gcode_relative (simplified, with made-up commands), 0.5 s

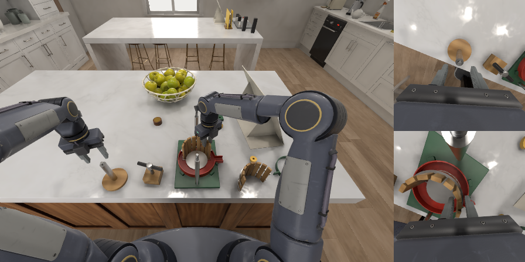R 505 -47 118, 0 0 -100, 59 -81 0, 24. L 378 372 188, 0 0 -100, 33 -94 0, 52. Base. Head 0 47. Camera 53 1 682, 68 0 -73, 0 -100 0

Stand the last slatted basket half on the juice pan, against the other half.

T1 G91 G1 X-25.6 Y-23.8 Z62.2 A0.0 B0.1 C-11.0 S32.3
